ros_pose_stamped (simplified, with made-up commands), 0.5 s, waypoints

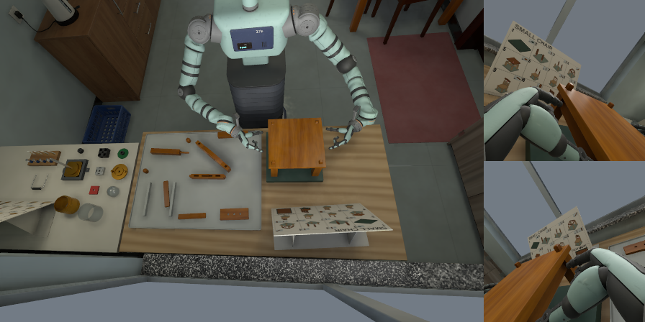R 495 28 950, -1 98 -21, 100 1 0, 61, tips 13 -10 103, 13 89 104, 5 37 62. L 491 340 952, 2 -98 -20, -100 -1 -1, 61, tips 13 11 103, 13 -89 103, 5 -37 63. Base. Camera 1016 74 2007, -37 -12 -92, -2 99 -12
right_pose: {position: {x: 0.4953, y: 0.0277, z: 0.9500}, orientation: {x: -0.546, y: -0.554, z: -0.443, w: 0.446}}
right_gripper: {position: 0.0607}
right_thumb: {thumb_x: 0.0131, thumb_y: -0.0105, thumb_z: 0.1032}
right_index: {index_x: 0.0130, index_y: 0.0889, index_z: 0.1039}
right_middle: {middle_x: 0.0051, middle_y: 0.0368, middle_z: 0.0622}
left_pose: {position: {x: 0.4909, y: 0.3396, z: 0.9515}, orientation: {x: 0.550, y: -0.546, z: 0.453, w: 0.442}}
left_gripper: {position: 0.0611}
left_thumb: {thumb_x: 0.0129, thumb_y: 0.0106, thumb_z: 0.1032}
left_index: {index_x: 0.0134, index_y: -0.0893, index_z: 0.1033}
left_middle: {middle_x: 0.0049, middle_y: -0.0369, middle_z: 0.0627}
base: {forward: 0.0000, left: 0.0000, turn_left: 0.000}

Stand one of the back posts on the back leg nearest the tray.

right_pose: {position: {x: 0.4949, y: 0.0145, z: 0.9616}, orientation: {x: -0.543, y: -0.553, z: -0.446, w: 0.448}}
right_gripper: {position: 0.0606}
right_thumb: {thumb_x: 0.0133, thumb_y: -0.0099, thumb_z: 0.1036}
right_index: {index_x: 0.0130, index_y: 0.0881, index_z: 0.1040}
right_middle: {middle_x: 0.0051, middle_y: 0.0368, middle_z: 0.0621}
left_pose: {position: {x: 0.4903, y: 0.3538, z: 0.9626}, orientation: {x: 0.549, y: -0.545, z: 0.453, w: 0.442}}
left_gripper: {position: 0.0610}
left_thumb: {thumb_x: 0.0128, thumb_y: 0.0102, thumb_z: 0.1035}
left_index: {index_x: 0.0134, index_y: -0.0894, index_z: 0.1033}
left_middle: {middle_x: 0.0049, middle_y: -0.0369, middle_z: 0.0626}
